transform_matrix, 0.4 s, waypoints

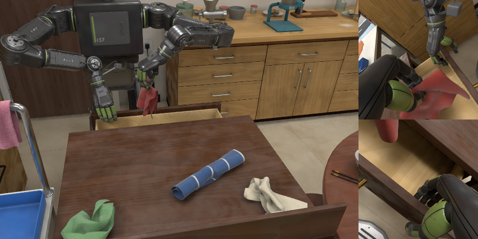R 312 -29 754, -18 14 -97, 97 17 -16, 45, tips 15 17 124, 21 77 126, 4 76 125, -13 77 121, -27 79 109. L 396 123 925, 1 -6 -100, 0 100 -6, 0, tips 15 -40 123, 21 -55 125, 4 -54 125, -12 -49 122, -27 -51 109. Base. Camera 1528 7 1496, -82 18 -54, 20 98 1
right matrix: -0.146 0.973 -0.180 0.312 0.975 0.172 0.138 -0.029 0.166 -0.156 -0.974 0.754; gripper: 0.045; thumb: 0.015 0.017 0.124; index: 0.021 0.077 0.126; middle: 0.004 0.076 0.125; ring: -0.013 0.077 0.121; little: -0.027 0.079 0.109
left matrix: -1.000 0.001 0.007 0.396 0.000 0.998 -0.058 0.123 -0.007 -0.058 -0.998 0.925; gripper: 0.000; thumb: 0.015 -0.040 0.123; index: 0.021 -0.055 0.125; middle: 0.004 -0.054 0.125; ring: -0.012 -0.049 0.122; little: -0.027 -0.051 0.109
base: 0.000 0.000 0.000

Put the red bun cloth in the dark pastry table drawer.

right matrix: -0.151 0.970 -0.190 0.293 0.975 0.178 0.136 -0.029 0.166 -0.165 -0.972 0.753; gripper: 0.029; index: 0.021 0.067 0.124; middle: 0.004 0.072 0.124
left matrix: -1.000 0.001 0.007 0.395 0.000 0.998 -0.057 0.123 -0.007 -0.057 -0.998 0.925; thumb: 0.016 -0.047 0.121; index: 0.021 -0.050 0.124; middle: 0.004 -0.052 0.124; ring: -0.012 -0.050 0.122
